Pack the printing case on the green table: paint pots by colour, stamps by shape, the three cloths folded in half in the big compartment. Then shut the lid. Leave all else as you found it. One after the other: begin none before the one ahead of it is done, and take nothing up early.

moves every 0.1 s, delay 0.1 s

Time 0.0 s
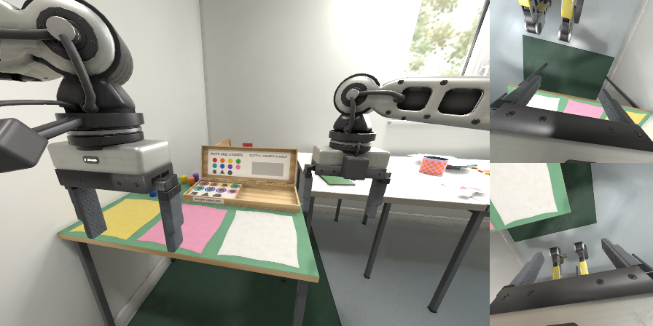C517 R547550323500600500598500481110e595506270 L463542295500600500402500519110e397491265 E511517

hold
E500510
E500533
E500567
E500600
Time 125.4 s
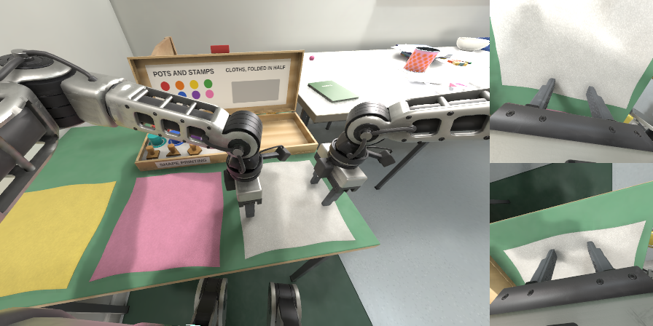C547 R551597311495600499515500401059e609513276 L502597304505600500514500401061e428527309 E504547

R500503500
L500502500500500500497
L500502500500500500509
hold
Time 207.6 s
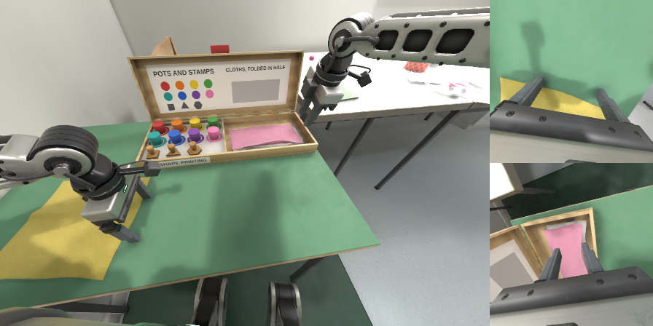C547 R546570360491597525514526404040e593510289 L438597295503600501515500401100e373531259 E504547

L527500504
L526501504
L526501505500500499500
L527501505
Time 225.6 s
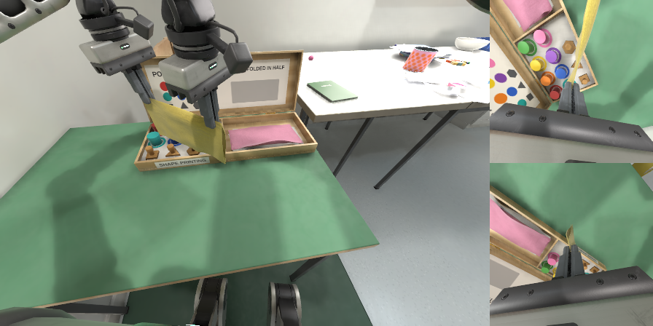C547 R483550322501600509448508415003e550492292 L440550348509600504448508415003e395519291 E504547

hold
hold
hold
hold
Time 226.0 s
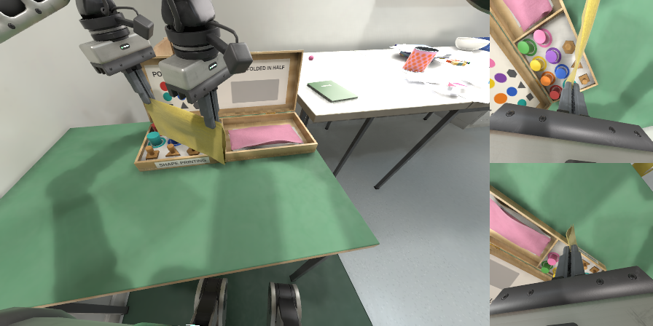C547 R483550322501600509448508415003e550492292 L440550348509600504448508415003e395519291 E504547

hold
hold
hold
hold
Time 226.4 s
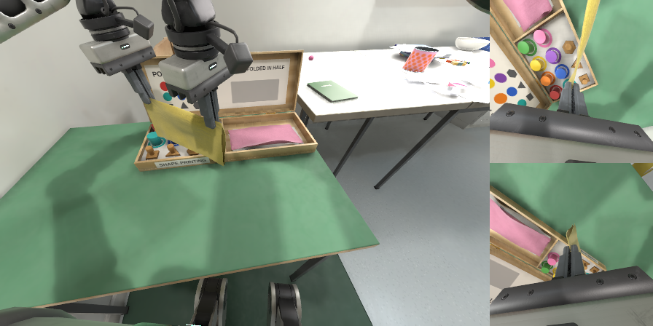C547 R483550322501600509448508415003e550492292 L440550348509600504448508415003e395519291 E504547

hold
hold
hold
hold
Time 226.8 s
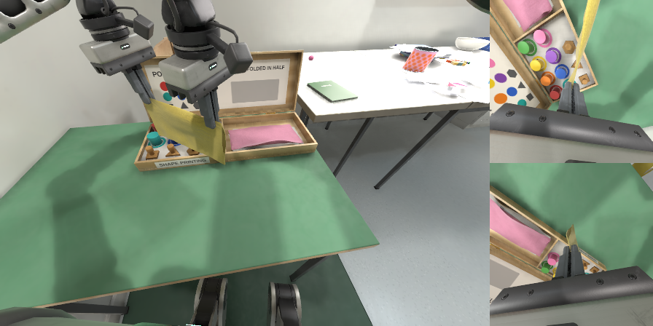C547 R483550322501600509448508415003e550492292 L440550348509600504448508415003e395519291 E504547

hold
hold
hold
hold
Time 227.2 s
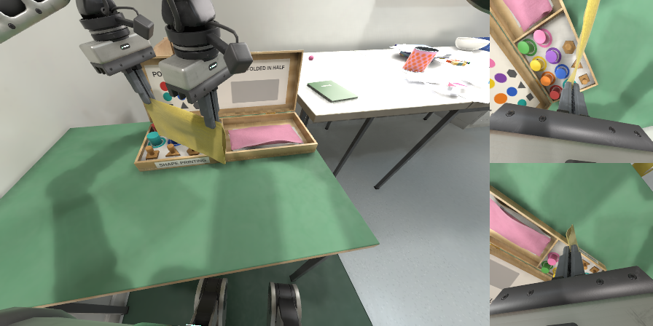C547 R483550322501600509448508415003e550492292 L440550348509600504448508415003e395519291 E504547

hold
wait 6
R504500502501499500500 L502500501501499500500
R508500505502497500500 L505500502501497500500
R513500509502496500500 L510500503502496499500
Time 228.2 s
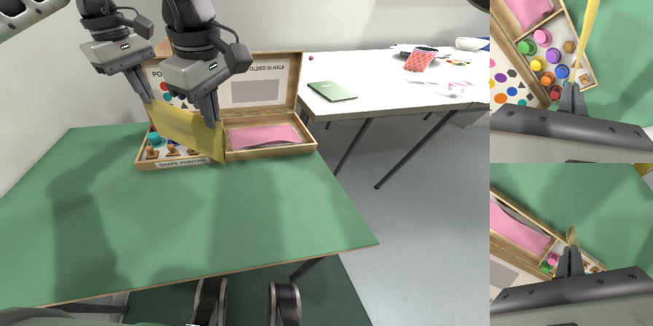C547 R484550323501599510449509414003e552492292 L441550349509599505449509415003e395519292 E504547

R517500512502495499500 L513500505502495499500
R521500515502494498500 L516500506503494499500
R525500518503493498500 L519501506503493498500
R526500519503493499500 L520501506503492498500
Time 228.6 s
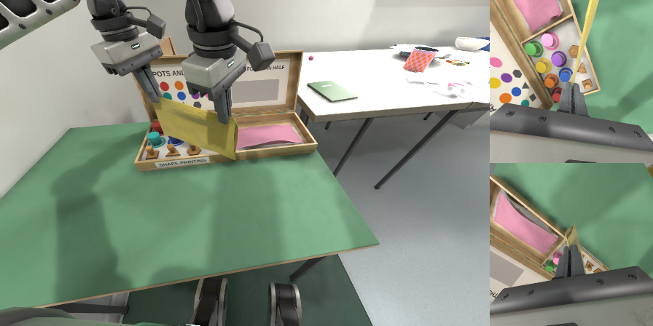C547 R491550327501599513455512411003e556492292 L446550350510599508455512411003e397519293 E504547

R526500519503492499500 L521500506503492499500
R526501519504492498500 L521500506504492499500
R526501519504492498500 L521500506504492499500
R525500519503492499500 L521501506504492498500
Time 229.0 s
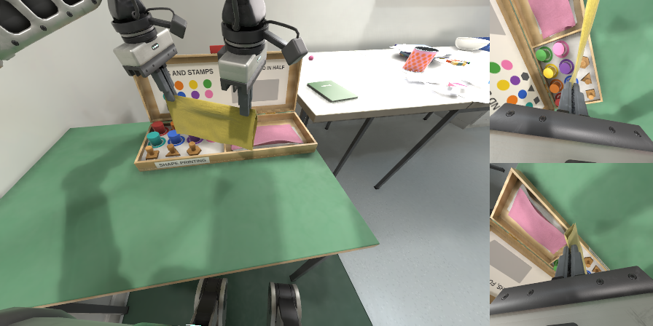C547 R503550337501598519467518407003e567494292 L456550353510598515467518407003e402518297 E504547

R525500519503492499500 L521501507503492499500
R525500519504493499500 L521500506503493499500
R525500519504493499500 L521500506504493499500
R524500519503492499500 L521500506504492499500
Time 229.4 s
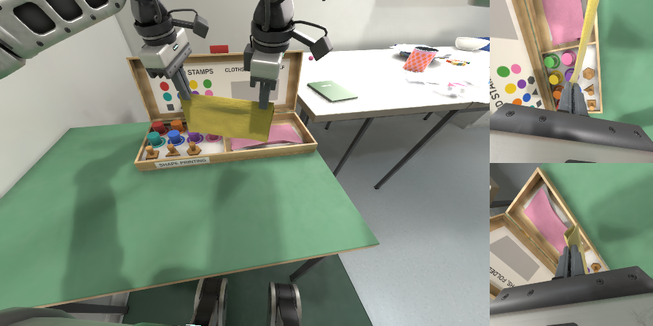C547 R514550345500597524478523405003e575496291 L465550356510597521478523405003e407518300 E504547

R524501519503492499500 L522501506503492499500
R525501520504492499500 L522500506503492499500
R524500520504492500500 L522500506504492500500
R523500520504493500500 L522500506504492500500
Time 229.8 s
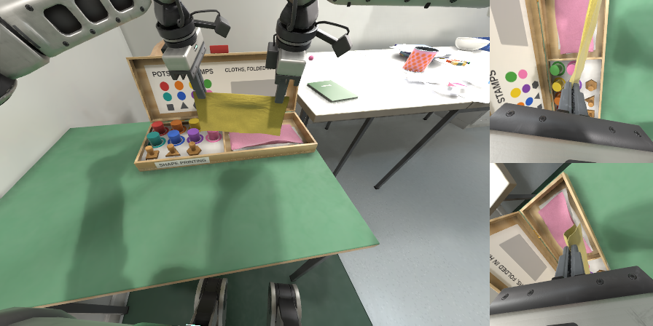C547 R524550353498596528490528405003e581499291 L474550358508596527490528404003e414517303 E504547

R523500520504493500500 L522501507504493500500
R521501521504493500500e509504498 L520501509504493500500
R518501522504493500500 L518501511505493500500
R515502524505494500500 L515502514505494500500
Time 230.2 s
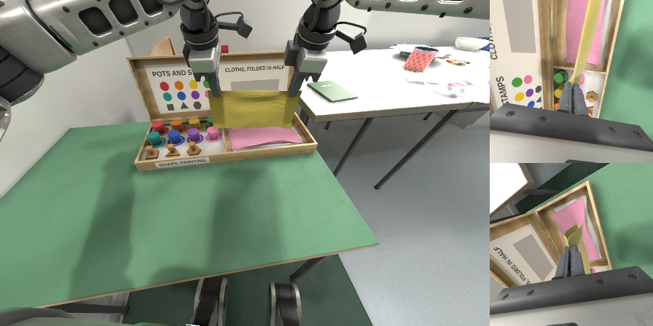C547 R534551362495594533500533406003e585502290 L483551362505594533500533406003e422516306 E504547

R513503526506494500500 L513503516505495500500
R510503529506495500500 L511504519506495500500
R507504530506495500500 L508504521506495500500
R505506530506496500500 L506506523506496500500
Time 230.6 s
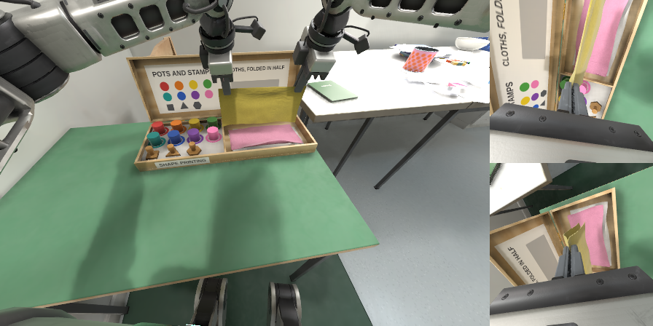C547 R539552373491591540508540409003e584506293 L488552369502591541508541409003e429516308 E504547

R504508529506497501500 L505507524506497501500
R503509529507497501500 L503509524506497501500
R502510528506497500500 L502510523506497501500
R500511523505498500500 L501511520505498500500
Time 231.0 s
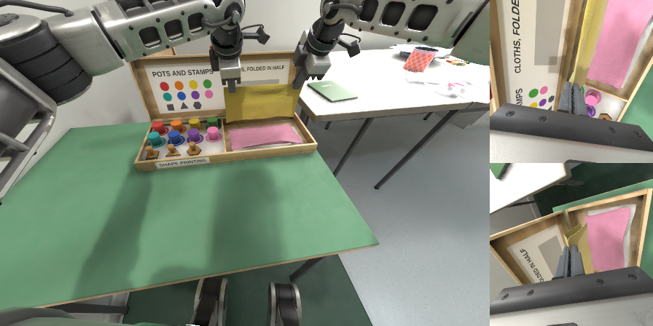C547 R540555386488587547512548413003e579512296 L490555379499588548512548413003e435518309 E504547

R499511518504500501500 L499512517504499500500
R499509513503500501500 L498510512503500501500
R499507509502500500500 L499507509
R499504504 L499504505501500500500
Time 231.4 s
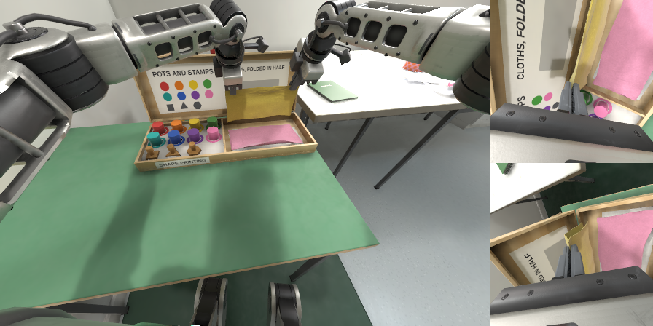C547 R540559392487585551512552416003e576515298 L490560385497585552512552416003e437520310 E504547

hold
R500500500
hold
hold
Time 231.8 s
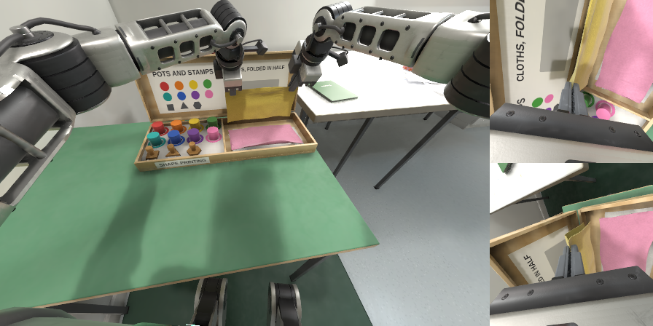C547 R540560394488585552512553416003e575516299 L490561386498585553512553416003e437521310 E504547

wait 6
R500502500 L500502500
R500505500 L500504499
R500508500 L500508499
R500510499 L500510499
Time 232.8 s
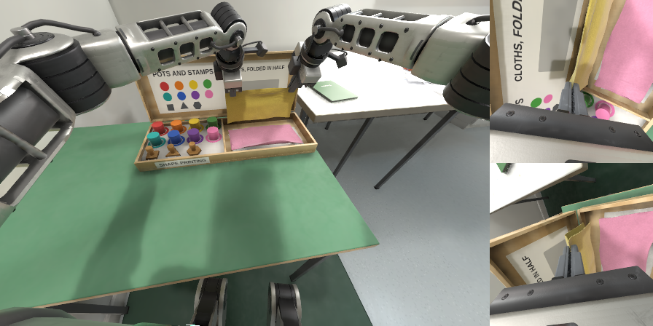C547 R540562394487585552512553416003e575517299 L490562386497585553512553416003e437522310 E504547

R500513498 L500513497
R501514496499500501500 L501514495499500500500
R501515493498500500500 L501515493498500500500
R501514492497500500500 L501514492498500500500
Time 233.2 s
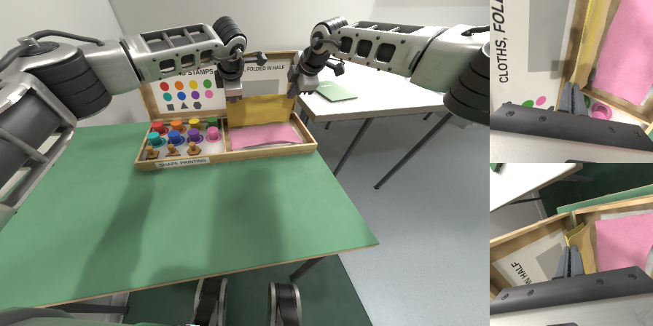C547 R540568392487585550512552415003e577519298 L490568384497586552512551415003e436524310 E504547

R501513490 L501513490498500499500
R502512489498500500500 L502512489498500499500
R502511487497500499500 L502511488497500500500
R502510487497500499500 L502510487497500500500
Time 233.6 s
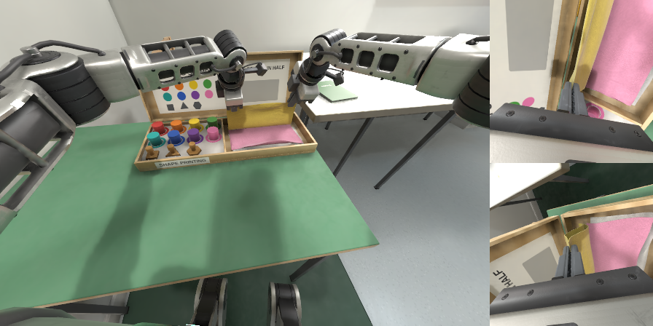C547 R541573387488587547512548413003e581520297 L491573380498587549513549414003e434527310 E504547

R502510487498500500500 L502510486
R502510487498500500500 L502510486498500500500
R502510486498500500500 L502510487497500500500
R502510486497499499500 L502510487
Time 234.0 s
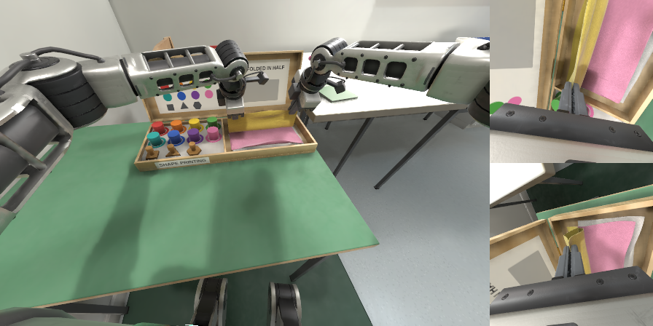C547 R541578381488589545512546412003e585520296 L492578374498589546513546412003e432528310 E504547

R502509486 L502510486498500499500
R502509486498500500500e508497496 L502509486498500499500
R502509486498500500500 L502509486497500500500
R502509486497500500500 L502509486497500500500
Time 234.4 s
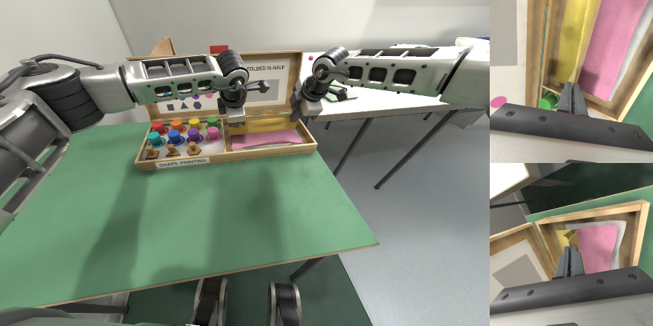C547 R542581376488590542513543411003e588520294 L492581369499590544513543411003e430530310 E504547

R503509486 L502509486
R502509486498500499500 L502508486498500500500
R502508485497500499500 L502508485498500500500
R502507485 L502508485498500499500e497500500
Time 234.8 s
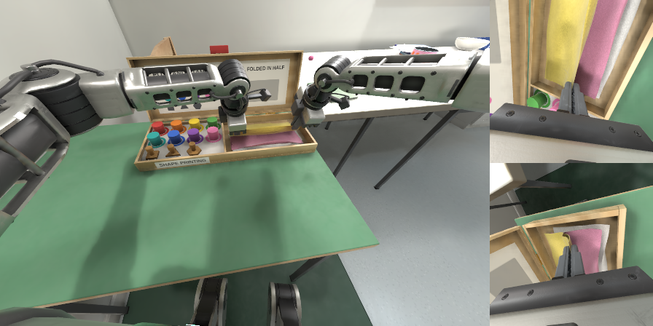C547 R543585370489591539513540409003e591520292 L493585363499591541513540409003e429531309 E504547

R502506487498500500500 L502506487498500499500
R502505490 L502504490498500500500
R501504492499500500500 L501504492
R501503494499500500500 L501503494499500500500
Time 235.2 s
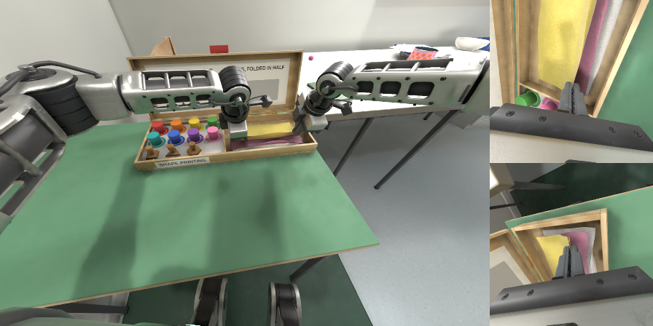C547 R544587365489592537513538408003e595519290 L494587357500592538513538408003e428531309 E504547

L500502497
hold
hold
hold
R500500500500500500511 L500499500500500500512
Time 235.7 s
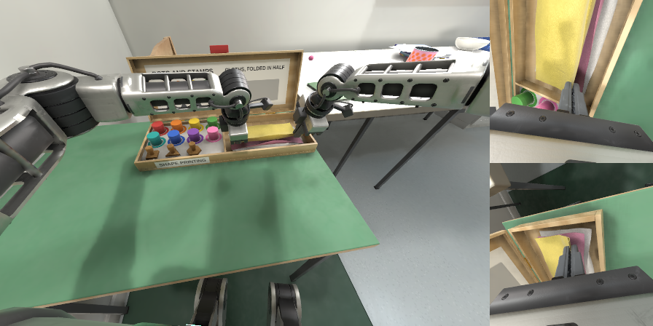C547 R544588364489593536513537408003e595520290 L494588356500593538513538408003e427532309 E504547

hold
hold
hold
hold
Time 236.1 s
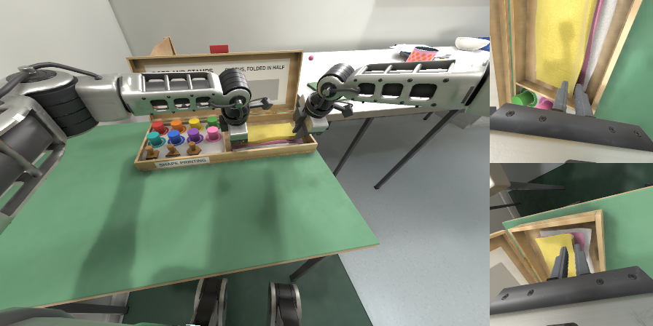C547 R544588364489593536513537408014e595520290 L494588356500593538513538408015e427531309 E504547

hold
R500497499 L500497500
R500494498 L500494499
R500490498 L501490498
R501487497500500499507 L501487497500499500506
R501483497498500499500 L500484496498499500500
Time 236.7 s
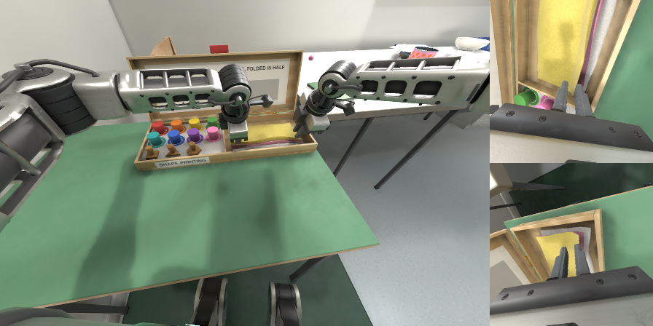C547 R544585363489593536513538408014e596518289 L494585356500593538513538408016e427530309 E504547

R501480497497500499509 L500481497497500500509
R501479498496500499500 L499479498495500499500
R502480498494500499507 L499479497494500499507
R502482499494500499500 L498482498495500499500
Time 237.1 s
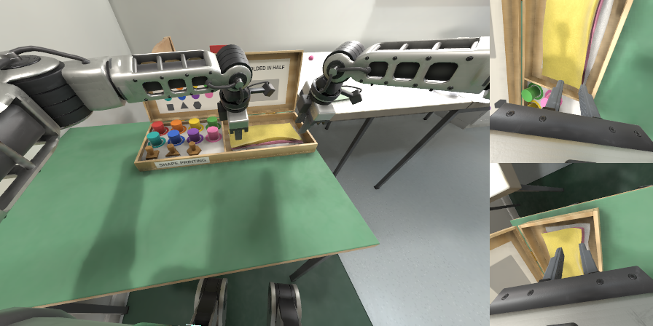C547 R545576362491594532514533407037e595514289 L494576354500594533514532406037e427526309 E504547

R501485499496500500503 L499486498495500499503
R501489499497500500500 L499489499
R501492499497500500500 L500492500498500500500
L500496500
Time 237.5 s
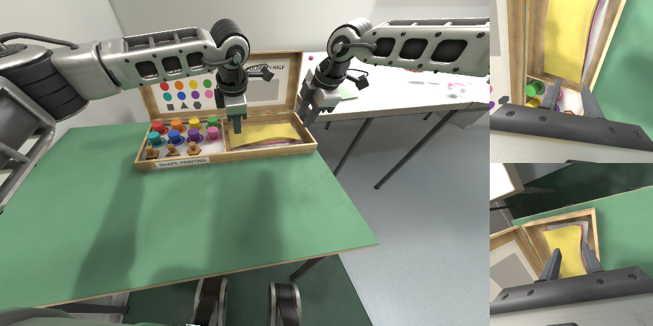C547 R545570361491596526514527405040e593512290 L494570354501596527514527405040e428523309 E504547

hold
L500500500
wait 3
R502499498 L499497501501498499503
R504498497500500499503 L498494502502496497505
